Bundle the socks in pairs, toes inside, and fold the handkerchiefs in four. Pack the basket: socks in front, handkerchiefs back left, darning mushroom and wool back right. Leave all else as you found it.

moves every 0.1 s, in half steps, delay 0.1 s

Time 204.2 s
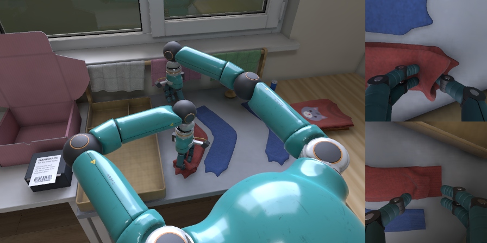C541 R486658461500600500444500583047t500467646i512532647m488532647e549613424 L497673392500600501465501407020t500519645i512482646m488482646e433614352

L501506504t500495500i500503501m500503501
L501508504t500495500i500503501m500503501
L501506504t500495500i500503501m500503501
Lt500495500i500504501m500504501
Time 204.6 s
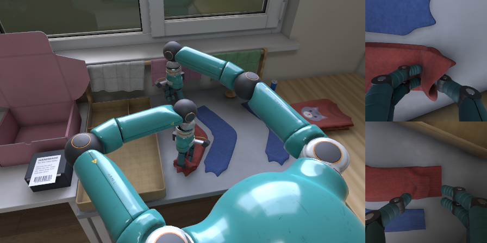C541 R486657461500600500444500583047t500467646i512532647m488532647e549613424 L497673393500600501465501406011t500514646i512486646m488486646e434614352

L500508502t500495500i500504501m500504501
Lt500495500i500504500m500504500
L500508500t500494500i500505500m500505500
Lt500493499i500505500m500505500
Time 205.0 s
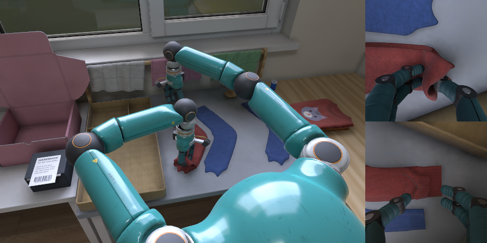C541 R486657461500600500444500583047t500467646i512532647m488532647e549613424 L498672394500600501465501406005t500511646i512489647m488489647e434614353

Lt500498499i500505500m500505500
Lt500490496i500506498m500506498
Lt500477488i500516493m500516493
Lt500466479i500524487m500524487
Lt500465476i500526485m500526485
L498508498i500525486
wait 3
R514498502t500498500i500502500m500502500 L500500500
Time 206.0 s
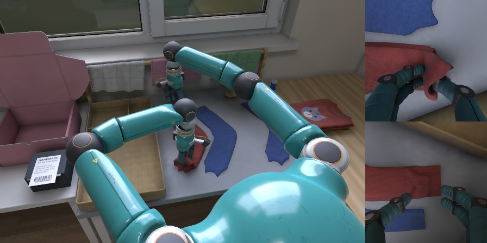C541 R486658461500600500444500583047t500467646i512532647m488532647e549613424 L498672394500600501465501406000t500509646i512492646m488491646e434614353

R530496505 L500492502
R543494509 L501484504
R549494510 L503476507
R551492511 L504474511496500501500
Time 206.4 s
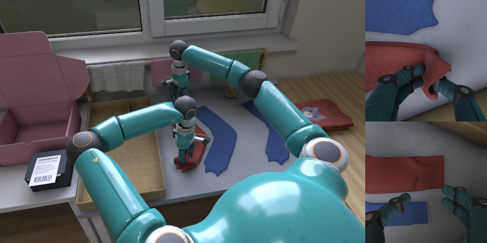C541 R493656462500600500444500583050t500466645i512533647m488533647e556613427 L498670394500600500465500407000t500509646i512492646m488491646e435613353

R551494511e552494515 L504476513493500503500
R553494511e555490513 L506478515491500503500
R553492509 L506480515489500504500
R551492509 L505482517489500504500m500525486
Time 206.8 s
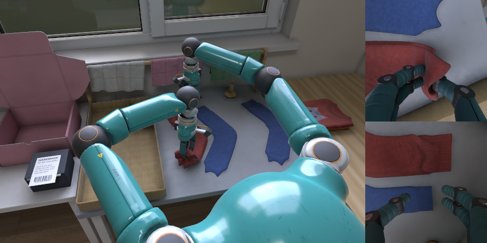C541 R504655465500600500444500583051t500466645i512533647m488533647e568612430 L499665397498600495465495407000t500509646i512492646m488491646e438610355

R551490511 L507482521491500503500
R553494511 L509486522489500502500
R553492511 L508488524489500504500
R551492511 L508490526491500505500
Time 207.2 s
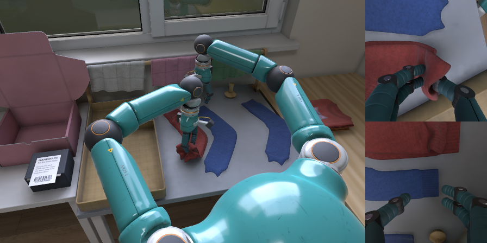C541 R516653467500600500444500583051t500466645i512533647m488533647e579612432 L500661401496599487465486407000t500509646i512492646m488491646e445609360

R549494508 L508492526491500505500
R541494507 L507494519491500503500
R531496507 L506496513493500503500
R516498503 L503498509
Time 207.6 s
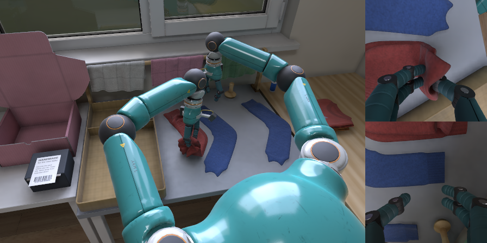C541 R526652469500600500444500583051t500466645i512533647m488533647e588612432 L502660406493598480465479409000t500509646i512492646m488491646e453609364

hold
R500500500
hold
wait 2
L502504511498500500500
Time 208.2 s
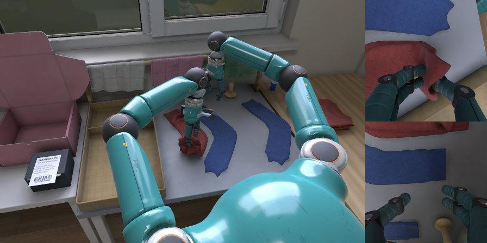C541 R527652469500600500444500583051t500466645i512533647m488533647e590612432 L502659407493598479465478409000t500509646i512492646m488491646e455609365

L506506523496500501500
L509510532493500503500
L508512536491500503500
L509516534493500503500
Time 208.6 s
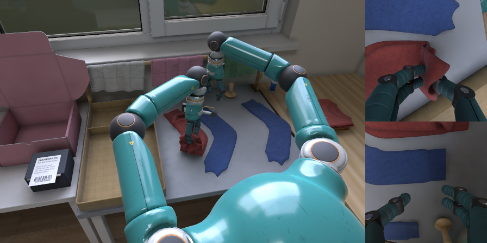C541 R527652469500600500444500583051t500466645i512533647m488533647e590612432 L503661411492597477466475409000t500509646i512492646m488491646e460610367

L509520532496500501500
L507526530496500501500
L508528528496500501500
L506524523498500502500
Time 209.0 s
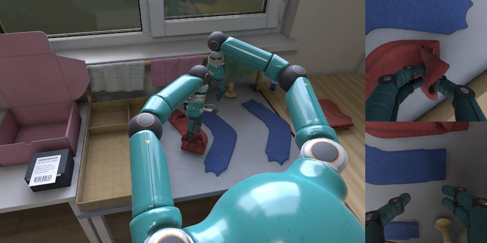C541 R527652469500600500444500583051t500466645i512533647m488533647e590612432 L505665418491595472466470411000t500509646i512492646m488491646e471613371

L505518517498500502500
L503510509
hold
hold
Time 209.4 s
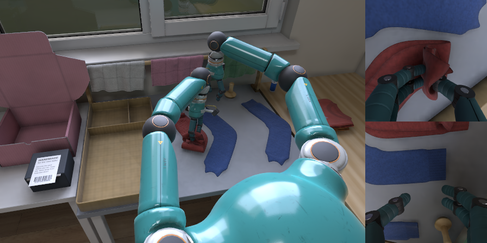C541 R527652469500600500444500583051t500466645i512533647m488533647e590612432 L506669421490595469466468412000t500509646i512492646m488491646e479616372

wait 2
Lt500472483i500519490m500520490
L500498502t500490493i500506496m500506496
Lt500501498i500498500m500499500
L502498502t500510499i500490501m500491500
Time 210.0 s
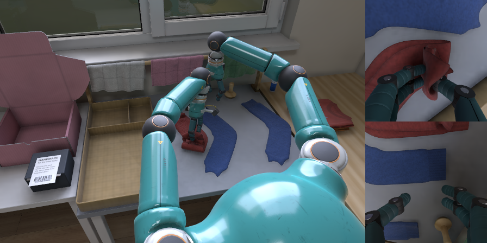C541 R527652469500600500444500583051t500466645i512533647m488533647e590612432 L506669422490595470466468411000t500509646i512492646m488491646e479616372

L502498502t500506500i500493501m500495501
L502496502t500512500i500489501m500489501
Lt500504500i500496500m500496500
L500498500t500506500i500494500m500493500
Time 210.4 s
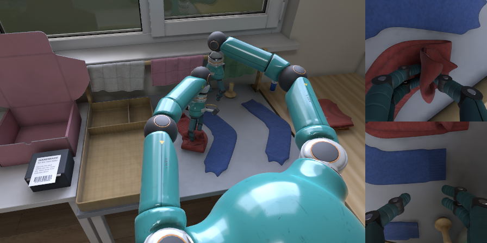C541 R527652469500600500444500583051t500466645i512533647m488533647e590612432 L506668422490595470466468411016t500517645i512484647m488485647e480616372

L500498500
L500498502t500505500i500494500m500494500
L502498502i500496500m500496500
hold
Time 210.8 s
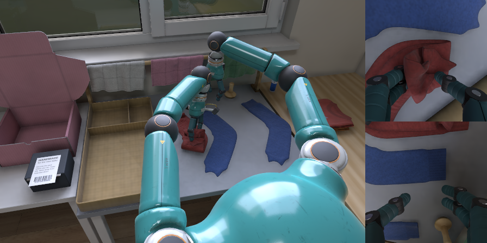C541 R527652469500600500444500583051t500466645i512533647m488533647e590612432 L506668422490595470466468411028t500523645i512478647m488478647e480616372

L500498500
L500486500
L500474500
L500464500
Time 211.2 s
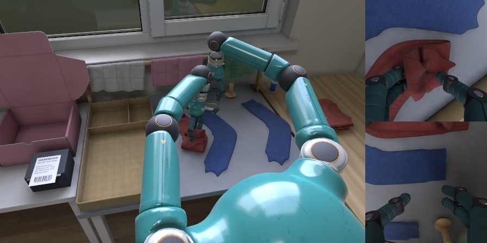C541 R527652469500600500444500583051t500466645i512533647m488533647e590612432 L506666422490595470466468411033t500525645i512476647m488475647e481615372

L500458500
L500452500
L500454498
L500472498
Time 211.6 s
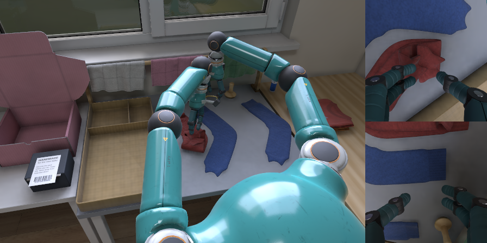C541 R527652469500600500444500583051t500466645i512533647m488533647e590612432 L506657422490595470466468411033t500525645i512476647m488475647e483611372

hold
L500500500
hold
hold
L499504496506500499500t500506500i500494500m500494500
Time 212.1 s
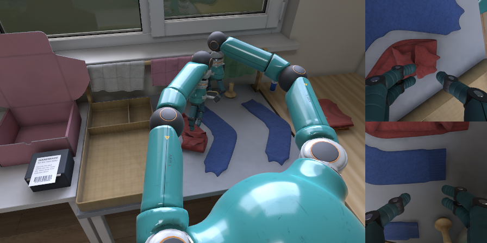C541 R527652469500600500444500583051t500466645i512533647m488533647e590612432 L506654422490595470466468411033t500525645i512476647m488475647e484609371

L498510488513498496500
L499516480517496495500e413486485
L500520476519494493500e414484480
L500522474521494493500
